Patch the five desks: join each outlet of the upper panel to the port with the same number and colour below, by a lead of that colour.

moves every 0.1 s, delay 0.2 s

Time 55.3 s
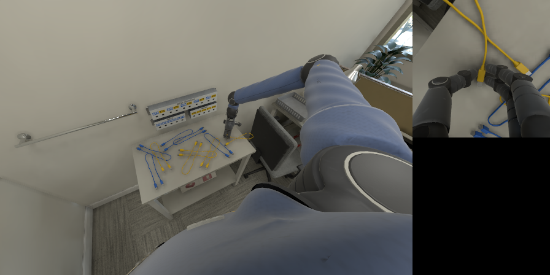C552 R550721438501600500465501406013t500481676i515517678m485517678e616565386 E473551

Rt500504499i500498499m500498499
Rt500507497i500495498m500496498
Rt500509496i500494497m500494497
Rt500508497
Rt500508497i500494498m500494498
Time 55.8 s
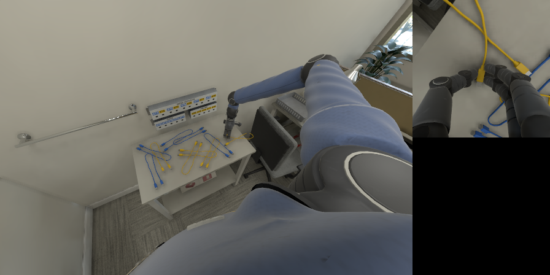C552 R550722438500600500465501406010t500482676i515515678m485515678e616565386 E473551

hold
Rt500507498
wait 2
Rt500504499i500497499m500497499
Rt500500499i500499500m500499500
Rt500498500i500502500m500502500
Rt500498500
hold
Ri500502500m500502500
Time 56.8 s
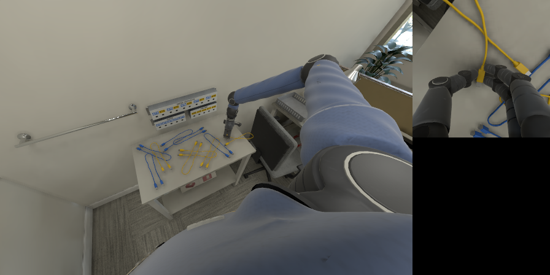C552 R550722438500600500465500406011t500482675i515515677m485515677e616565386 E473551

R500500498
R500498498t500498501
R499497498
R497497500
R497498500
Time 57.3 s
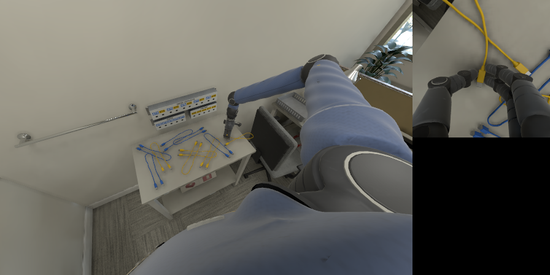C552 R550722437500600500465500406014t500481676i515517677m485517677e616565386 E473551

R498500499t500501500i500501500m500501500
R499501499t500501500
hold
hold
Rt500502501i500498501m500498501
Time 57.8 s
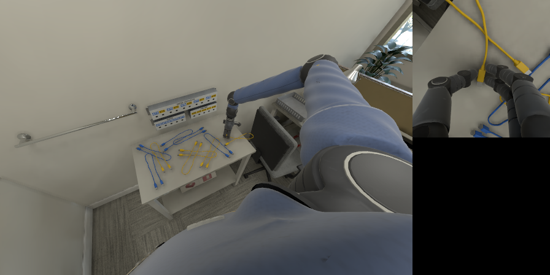C552 R549722438501600500465500406014t500481676i515518677m485518677e615565386 E473551

Rt500503501i500497501m500497501
Rt500503501i500496501m500496501
Rt500499500i500495500m500495500
Rt500502499i500498499m500498499
Rt500506497i500497498m500497498
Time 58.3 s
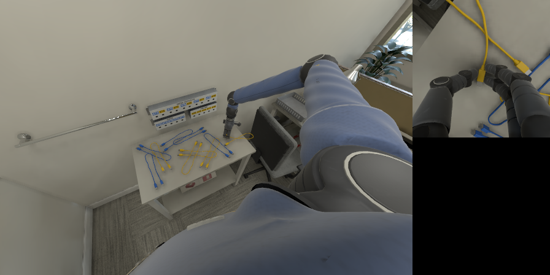C552 R549721438501600500465500406011t500482677i515516679m485516679e615565386 E473551

Rt500510497i500495498m500496498
Rt500510497i500494498m500495498
Rt500508497
Ri500494498m500494498
hold
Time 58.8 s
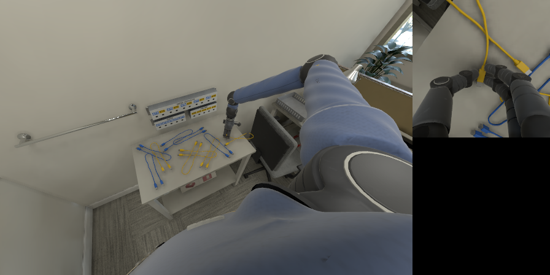C552 R549722438500600500465500406009t500484676i515516678m485515678e615565386 E473551

hold
Rt500504499i500497499m500497499
Rt500501500i500500501m500500501
Rt500498500i500502500m500502500
Rt500497500i500503500m500503500
Rt500496500i500505500m500505500
Rt500494500i500506500m500506500
Rt500493501i500507501m500507501
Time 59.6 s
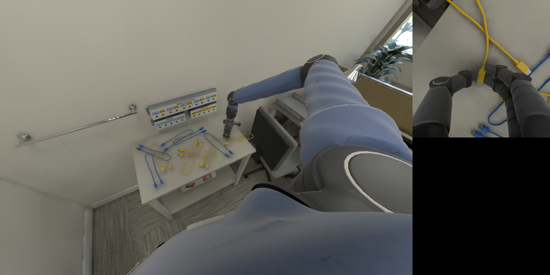C552 R549722438500600500465500406011t500482676i515516678m485516678e615565386 E473551

Rt500493502i500507501m500507501
Rt500493502m500506501
Ri500505501m500505501
R500497498t500494502
R500491498t500499500i500501500m500501500
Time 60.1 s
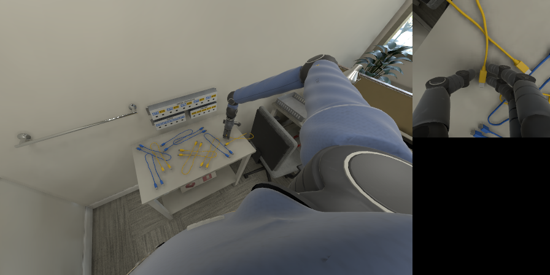C552 R549722438500600500465500406024t500477676i515523678m485523678e615565386 E473551

R500484499501500502500t500506498i500495499m500496499
R500479499502500504500t500511497i500492498m500492498
R501478497502500505500t500501500i500498500m500498500
R500479497502500506500t500500501i500499500m500499500
R500484499502500505500t500495502i500503501m500503501
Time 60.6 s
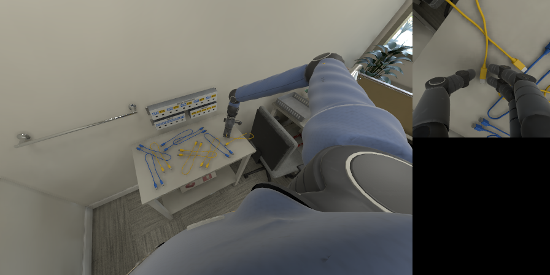C552 R549715437497600502465500406017t500481675i515520677m485520677e623562383 E473551

Ri500502501m500502501
R498498499500500501500
Rt500499500
hold
R499503498500499499500t500502499i500498499m500498499e493501504
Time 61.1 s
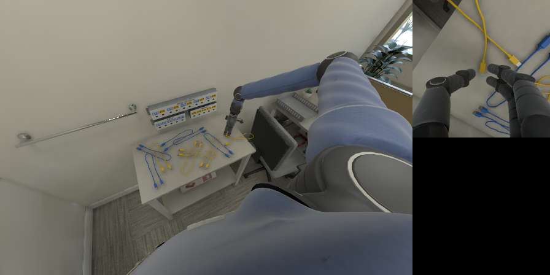C552 R549711438491600504465500406024t500476677i515523678m485523678e627561380 E473551

R496512497499497497500t500505499i500496499m500496499e482504510
R493518497499496497500t500502500i500498500m500498500
R494518497499497497500t500504499i500497499m500497499
R497516498t500499501i500500501m500500501
R499514498
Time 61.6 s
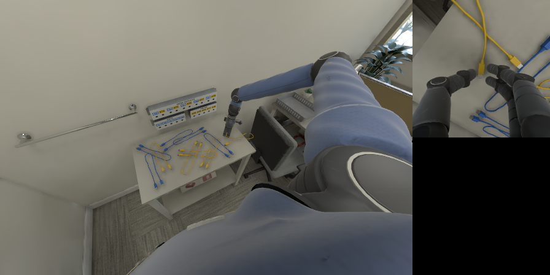C552 R547717437494600502469500405018t500479676i515520678m485520678e620563384 E473551

R501510498
R500503499t500499500
R500503499i500501500
hold
hold
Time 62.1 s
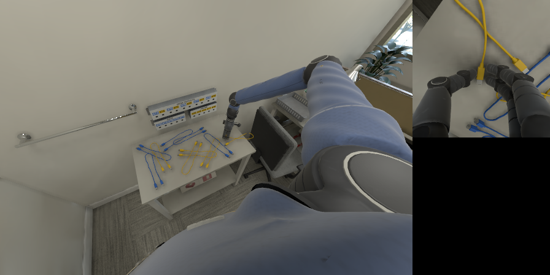C552 R547722437495600502469500405018t500479676i515520678m485520678e618566385 E473551

R499497499t500497501i500503501m500501500
R500493498t500496501
R500493498
R501495498t500499500i500500501
R500498498t500501500i500499500
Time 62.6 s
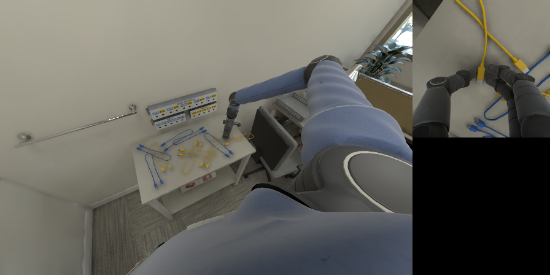C552 R547721437495600502469500405022t500476677i515522678m485521678e619565384 E473551

R500500498
R500503499
R500504499
R499503499
hold
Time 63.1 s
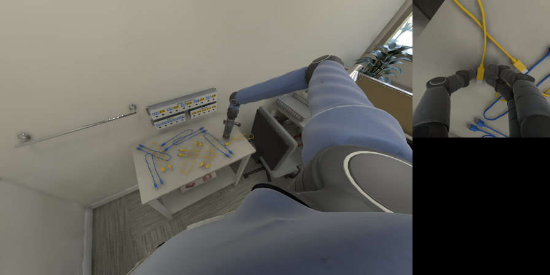C552 R548721437495600502469500405022t500477677i515522678m485521679e619565384 E473551

hold
Rt500505500i500496501m500494500
hold
Rt500505500i500495500m500494499
Rt500505500i500495500m500494499
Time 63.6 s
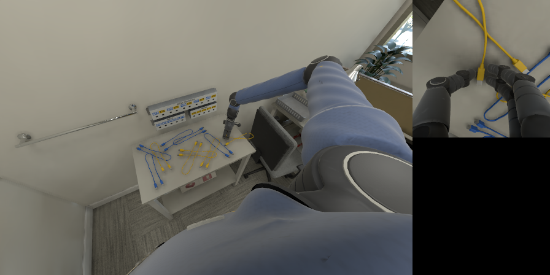C552 R547721437496600502469500405018t500479677i515521678m485519679e619566385 E473551

Rt500502500i500495500m500494500
R500502498t500501500i500499500m500499500
Rt500504498i500498499m500497498
Rt500508497i500495498m500495497
Rt500509496i500494498m500493497
